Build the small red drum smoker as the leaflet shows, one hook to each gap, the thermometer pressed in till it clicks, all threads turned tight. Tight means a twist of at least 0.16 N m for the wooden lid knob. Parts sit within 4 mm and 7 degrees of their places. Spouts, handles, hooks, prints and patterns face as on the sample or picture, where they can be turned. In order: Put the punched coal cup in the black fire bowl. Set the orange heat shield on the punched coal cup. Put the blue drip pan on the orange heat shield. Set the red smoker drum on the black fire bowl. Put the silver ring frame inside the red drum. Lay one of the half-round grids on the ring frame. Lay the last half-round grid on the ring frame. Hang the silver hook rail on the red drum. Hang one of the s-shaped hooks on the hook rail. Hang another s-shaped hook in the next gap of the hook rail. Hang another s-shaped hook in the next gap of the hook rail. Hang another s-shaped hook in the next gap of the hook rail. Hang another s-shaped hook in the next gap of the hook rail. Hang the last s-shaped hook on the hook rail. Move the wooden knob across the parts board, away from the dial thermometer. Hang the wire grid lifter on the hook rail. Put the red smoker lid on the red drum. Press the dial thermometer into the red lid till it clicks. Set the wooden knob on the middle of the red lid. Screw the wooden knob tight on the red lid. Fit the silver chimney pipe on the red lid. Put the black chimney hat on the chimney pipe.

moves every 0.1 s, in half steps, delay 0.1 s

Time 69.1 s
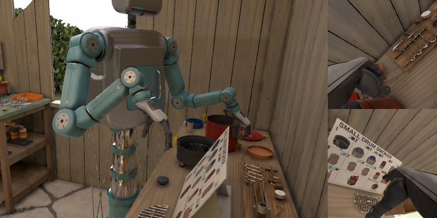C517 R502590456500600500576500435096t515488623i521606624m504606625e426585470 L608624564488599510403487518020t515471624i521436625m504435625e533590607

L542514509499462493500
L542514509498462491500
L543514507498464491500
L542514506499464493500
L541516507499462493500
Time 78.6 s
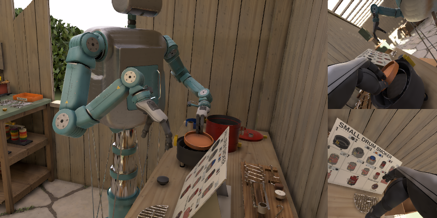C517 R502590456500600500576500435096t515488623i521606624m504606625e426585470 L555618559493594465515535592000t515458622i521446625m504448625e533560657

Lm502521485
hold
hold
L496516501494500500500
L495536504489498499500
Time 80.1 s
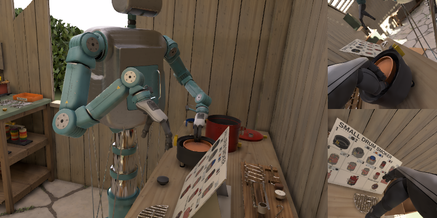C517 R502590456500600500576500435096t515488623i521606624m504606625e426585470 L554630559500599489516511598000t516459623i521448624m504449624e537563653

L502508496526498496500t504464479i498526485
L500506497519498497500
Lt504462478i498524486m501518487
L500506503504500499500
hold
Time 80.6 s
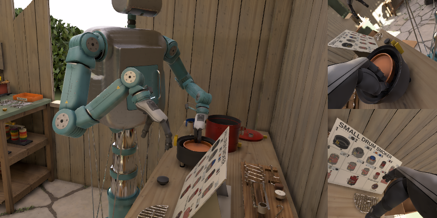C517 R502590456500600500576500435096t515488623i521606624m504606625e426585470 L554631559503600506515494599000t516461624i521449624m504450623e539569647

hold
hold
L498506504
L497506505
L497506505
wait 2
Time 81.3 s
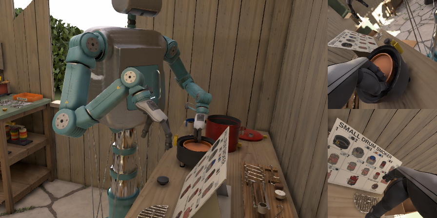C517 R502590456500600500576500435096t515488623i521606624m504606625e426585470 L554631559503600506515494599000t516461624i521449624m505451623e539568647

L500500500500500500500t504461477i498523487m501517488
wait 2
L500500500
Lt503466482i498520489m501515490
Lt501485494i499509496m500507496
Lt500501500i500499500m500499500
Lt500501500
Lt500501500i500498500m500498500
Lt500501500i500498500m500498500
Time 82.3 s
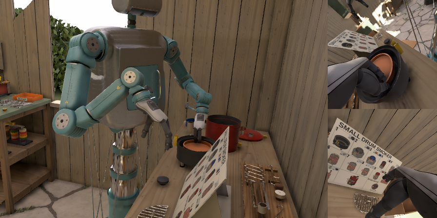C517 R502590456500600500576500435096t515488623i521606624m504606625e426585470 L554631559503600506515494599000t515463624i521448624m504449624e539568647

Li500498500
L499502498507500499500t500505500i500493501m500493501
L497504497514500498500t500504500i500491501m500493501
L498504494516500497500t500503500i501489501m500493501
L498502494516500497500i501488502m500495501
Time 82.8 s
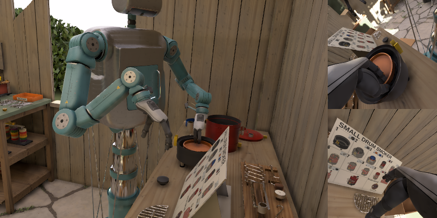C517 R502590456500600500576500435096t515488623i521606624m504606625e426585470 L554631559503599511515489598007t515466624i521445623m504444624e540570645

L499502496511500498500i501489503m500495502
Li501490503
Li500490503m500497501
Lm500497501
hold
L500498500
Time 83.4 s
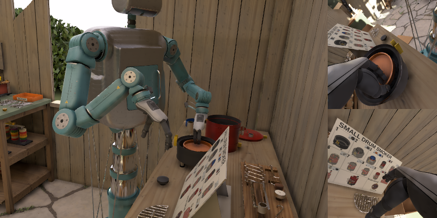C517 R502590456500600500576500435096t515488623i521606624m504606625e426585470 L553630558505598518515481597014t515468624i521439624m504438625e541572642

L500476500i501491503
L505450506t500503500i501489502m500497500
L517428514i500500499
L532422531i499505498m500499499
L549432550e530426543
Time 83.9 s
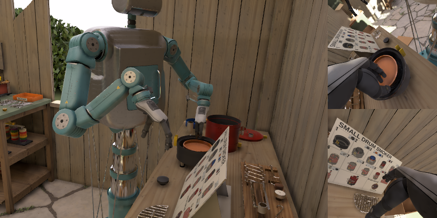C517 R502590456500600500576500435096t515488623i521606624m504606625e426585470 L556618560505598518515481597023t515470624i522430626m504435626e544568644

L560446567e519414552
L564458577i500502500e506412556
L561466582e485430550
L558474588e462466541
L553480595
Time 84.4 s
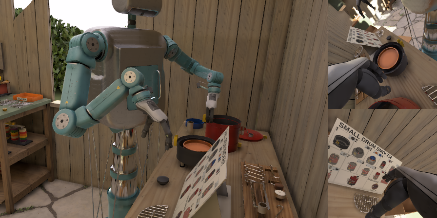C517 R502590456500600500576500435096t515488623i521606624m504606625e426585470 L571606579505598518515482597020t515470624i521435625m504436625e547548657

L548486601500494500500
L541490605497488500500
L533494609496484498500
L526500610496480498500
L519506611497478500500
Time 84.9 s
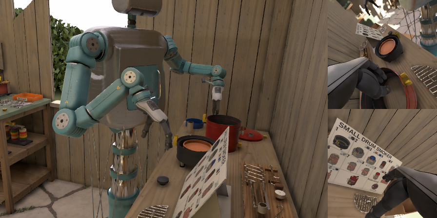C517 R502590456500600500576500435096t515488623i521606624m504606625e425585470 L582603606504599515506485599020t515471624i521435625m504436625e530550664

L512510611496478501500
L503514611494480500500e445530495
L496520609494480500500e448530492
L490526607494478500500
L485534605496478501500
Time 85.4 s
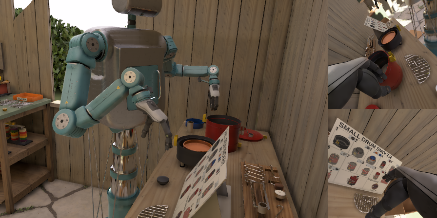C517 R502590456500600500576500435096t515488623i521606624m504606625e426585470 L583606635501600509487491599020t515471624i521435625m504436625e515555665

L479540601496480501500
L473548595494480500500
L468558588494480500500
L469566577494480500500
L473576560494480500500
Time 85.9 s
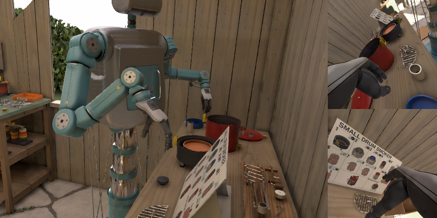C517 R502590456500600500576500435096t515488623i521606624m504606625e426585470 L576619660500600503469497595020t515471624i521435625m504436625e507558663

L480576541497482500500
L488562523498486501500
L494540511500492500500
L497518503
hold
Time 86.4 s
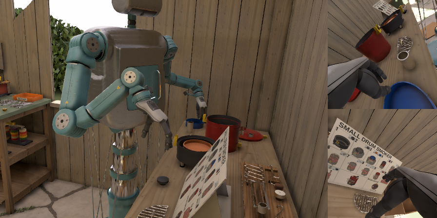C517 R502590456500600500576500435096t515488623i521606624m504606625e426585470 L573634668500600500457500591020t515471624i521435625m504436625e507564659

L500500500500500500500
hold
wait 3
L500514497
L500530497
L500536497
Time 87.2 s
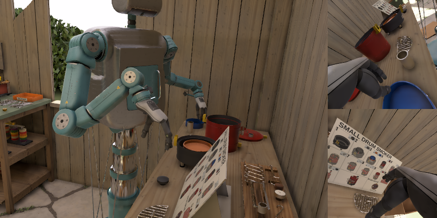C517 R502590456500600500576500435096t515488623i521606624m504606625e426585470 L572635668500600500457500591020t515471624i521435625m504436625e508565659

L500532497
L500528497
L499526498
L500524500
L500520500t500498500i500503500m500502500
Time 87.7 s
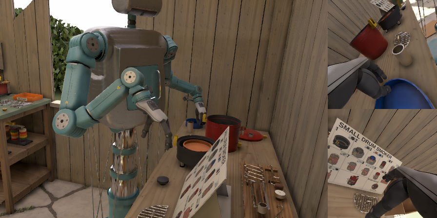C517 R502590456500600500576500435096t515488623i521606624m504606625e426585470 L572643667500600500457500590020t515471624i521435625m504436625e511568656

L500512500t500496500i500505500m500504500
Li500505500m500504500
L500502500t500496500i500505500m500504500
Lt500497500i500505500m500504500
Lt500497500i500506500m500504500
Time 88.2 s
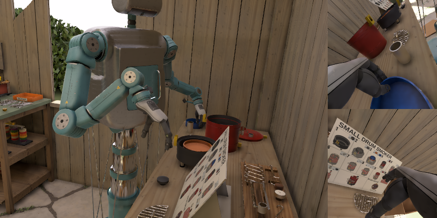C517 R502590456500600500576500435096t515488623i521606624m504606625e426585470 L572646667500600500457500590012t515467624i521441626m504440625e513569655

Lt500497500i500506500m500504500
Lt500496500i500506499m500505500
Li500505499m500505500
Lt499496500i500501499m500505500
Lt500493498i500506498m500501499
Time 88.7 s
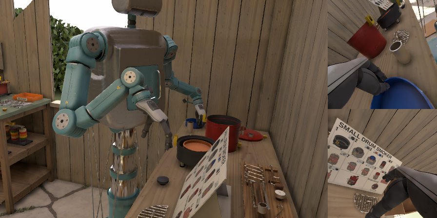C517 R502590456500600500576500435096t515488623i521606624m504606625e426585470 L573646667500600500457500590001t516463624i521448626m504446625e513569655

Lt503476489i498517492m500506496
Lt506462477i497527485m501511492
Lt506460474i496529483m501513492
Lt505460475m501514492
Li495529482
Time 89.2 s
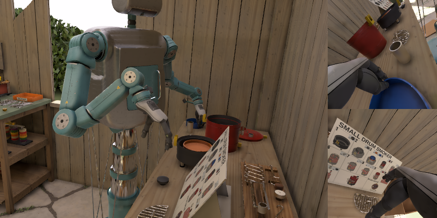C517 R502590456500600500576500435096t515488623i521606624m504606625e426585470 L572646667500600500457500590000t516460623i523449625m504448624e513569655

hold
hold
L500480500507500502500
L502458499512500505500
L500436497512500505500
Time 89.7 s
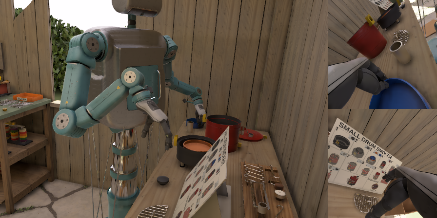C517 R502590456500600500576500435096t515488623i521606624m504606625e426585470 L573645667499600501457498590000t515460623i522450625m506448624e511568656

L503420495508500503500
L507406486
L512398474501500502500t507460474i496528483
L516400457
L520408440e494490505
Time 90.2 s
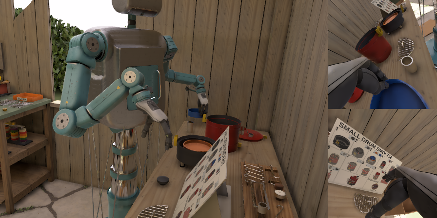C517 R502590456500600500576500435096t515488623i521606624m504606625e426585470 L574624664497600508458491590000t515460623i522450625m506448624e503560662

L522422425e504502499
L524434415
L524444405
L521454399
L515464395498502501500
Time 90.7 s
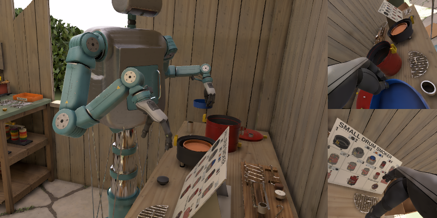C517 R502590456500600500576500435096t515488623i521606624m504606625e426585470 L580604644496600508458491590000t515460623i522450625m506448624e504559663

L510472393498506501500
L506480391500510500500
L502484390499516498500
L497490386499520498500
L492496387500520500500
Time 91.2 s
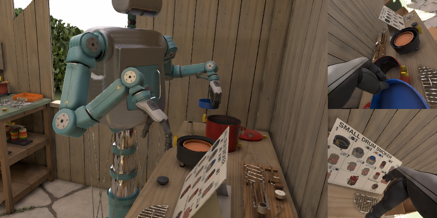C517 R502590456500600500576500435096t515488623i521606624m504606625e426585470 L582597616497600508464491593000t515460623i522450625m506448624e514560662

L488500389500520500500t508460475
L484502390498520501500
L478506389498520501500
L474510390500520500500
L471514393499520498500
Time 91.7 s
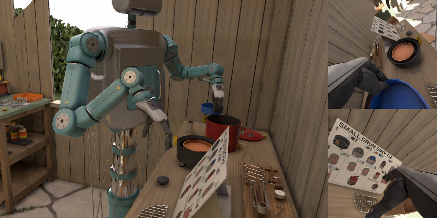C517 R502590456500600500576500435096t515488623i521606624m504606625e426585470 L578597586498600509482491598000t516460623i522450625m506448624e532559658

L465516395499520498500
L461518397498520501500e562522441
L458520399498522501500e546544425
L453524400498522501500
L449526401500520500500t508459474i496529483m500513493
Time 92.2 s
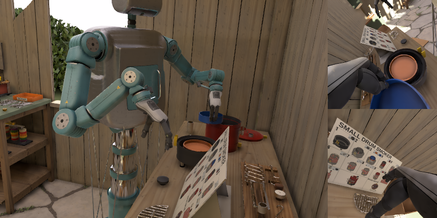C517 R502590456500600500576500435096t515488623i521606624m504606625e426585470 L569602559500600509500491600000t516460623i522450625m506448624e549563645

L444530405499520498500
L441532411499520498500
L441538419500520500500i497529482m503510495
L444542429500518500500
L459540453500512500500
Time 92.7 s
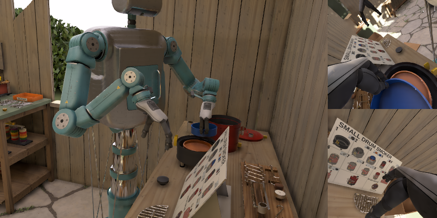C517 R502590456500600500576500435096t515488623i521606624m504606625e426585470 L554610534502600509519491598000t515460624i521450625m501449624e551577622

L478534474498508501500
L492520491
hold
hold
hold
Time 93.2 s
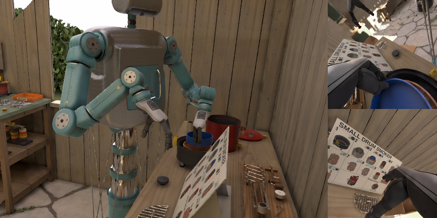C517 R502590456500600500576500435096t515488623i521606624m504606625e426585470 L549618528502600508525492596000t515460624i521450625m501449624e548581616

hold
L500500500502500499500
hold
hold
hold
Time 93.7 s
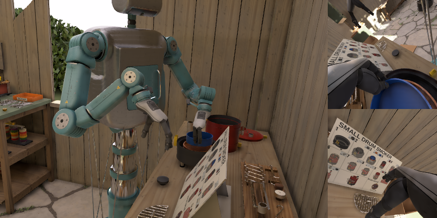C517 R502590456500600500576500435096t515488623i521606624m504606625e425585470 L549618528502600508525491596000t515460624i521450625m501449624e548581616

L497514500503500503500
L494530500504500505500
L494534500505500503500
L497530500505500503500e488510495
L500524500
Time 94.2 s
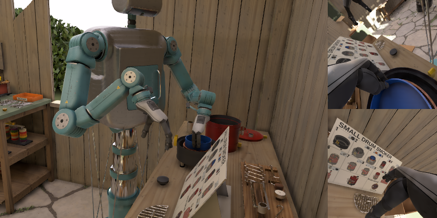C517 R502590456500600500576500435096t515488623i521606624m504606625e425585470 L548623528500599511526489596000t515460624i521450625m501449624e547582615

L500518500
hold
L498502501
Li497530481m503511494
hold
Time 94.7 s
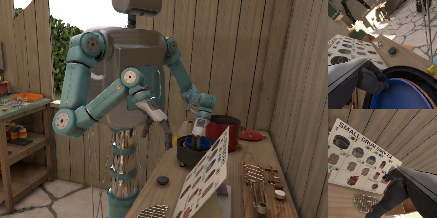C517 R502590456500600500576500435096t515488623i521606624m504606625e426585470 L547627528499599512526489596000t515460624i521450625m501449624e545583614

hold
Lt504477490i498516492m502506497
Lt500499500i499500500m500500501
Lt500501500i499499500m500499500
Lt500501500i499498500m500498500
Lt500501499i500498499m500498499
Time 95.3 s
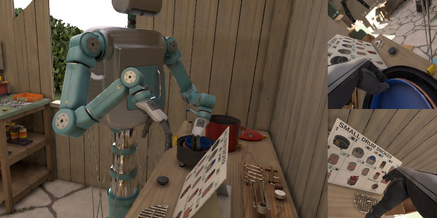C517 R502590456500600500576500435096t515488623i521606624m504606625e426585470 L547627528499599512526489596000t515463624i521448626m501448624e545583614

Lt500501499i500497499m499497499
Lt500501499m499498500
Li500498500
Lt500504501i500494501m501495501
L500496500t500503501i500494501m502495501
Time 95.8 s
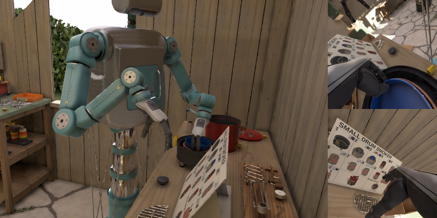C517 R502590456500600500576500435096t515488623i521606624m504606625e425585470 L547627528499599512526489596004t515464623i521445625m500445624e546583614

Lm502495501
Lm502497501
hold
Lm501499500
hold
L500496500
L500478500
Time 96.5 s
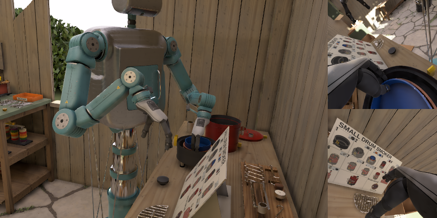C517 R502590456500600500576500435096t515488623i521606624m504606625e426585470 L547626528499599512526489596013t515467624i521439626m504439625e546583614

L503462497
L509456492498506501500
L518458484497512503500
L533464474496520501500
L545472464496526501500
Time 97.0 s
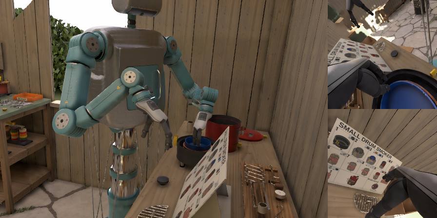C517 R502590456500600500576500435096t515488623i521606624m504606625e425585470 L549617526499599511530490595013t515467624i521439626m504439625e550581612

L550480457496530501500
L548484458496528501500
L538490470496522501500
L525496481496514501500
L512500490497508500500
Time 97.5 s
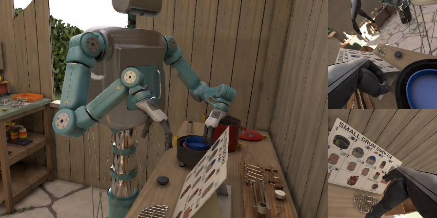C517 R502590456500600500576500435096t515488623i521606624m504606625e426585470 L561612516500600507551494586013t515467624i521439626m504439625e558576599

hold
L500500500
hold
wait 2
B500501501
B496504509
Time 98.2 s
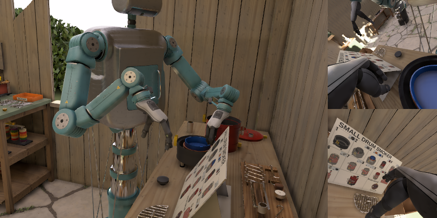C517 R502590456500600500576500435096t515488623i521606624m504606625e426585470 L563612515500600506554495584013t515467624i521439626m504439625e559575597

B489511524
B481519541
B474526554
B470529562
B469530565
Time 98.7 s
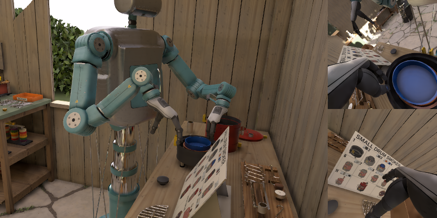C517 R513590472500600500583500444096t515488623i521606624m504606625e435585477 L566612537499600506544495590013t515467624i521439626m504439625e553575619

B470529562
B473525555
B479520543
B487513528
B495505512
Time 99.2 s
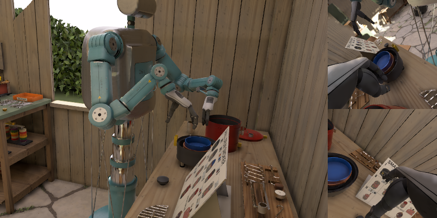C517 R527590507500600499593500463096t515488623i521606624m504606625e450585494 L565612582498600505524495597013t515467624i521439626m504439625e534575658

hold
hold
hold
hold
hold
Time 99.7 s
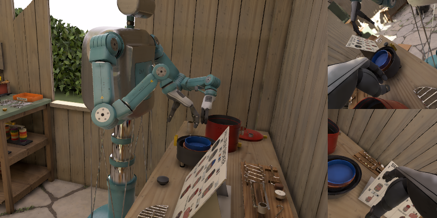C517 R528590509500600500594500465096t515488623i521606624m504606625e451585496 L564612585498600506522495597013t515467624i521439626m504439625e532575661

hold
hold
L507486497498506501500t500505500i500495500m500495500
L518472496497514499500
L539466490496522500500
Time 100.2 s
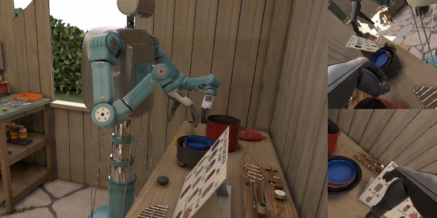C517 R528590509500600500594500465096t515488623i521606624m504606625e451585496 L565611585498600505523495597015t515468624i521439626m504438625e533575661

L558472483496526500500
L567482479495526498500
L563492481495526498500
L548500486497520499500
L531504491497514499500
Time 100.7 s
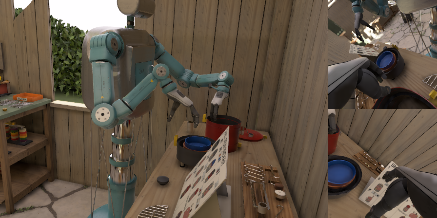C517 R528590509500600500594500465096t515488623i521606624m504606625e451585496 L579605581500600501544499590023t515472624i521434626m504434625e543566650

L516504496
hold
hold
hold
hold
hold
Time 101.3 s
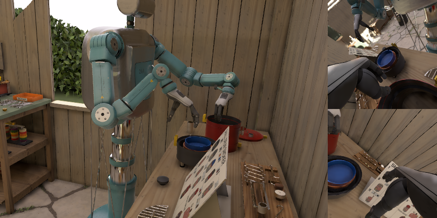C517 R528590509500600500594500465096t515488623i521606624m504606625e451585496 L583606580500600500550500587023t515472624i521434626m504434625e546563645

hold
L503520501
L503538501
L503542501
L502536499
L500532500
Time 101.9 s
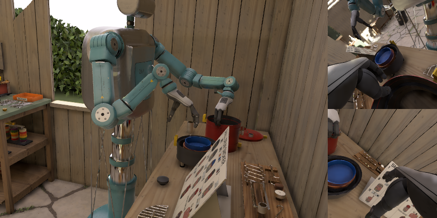C517 R528590509500600500594500465096t515488623i521606624m504606625e451585496 L584613580500600500550500587023t515472624i521434626m504434625e545564644

L500528500
L500518500
L500506500
hold
Lt500497500i500504500m501502500
Lt500495500i500506500m501504500
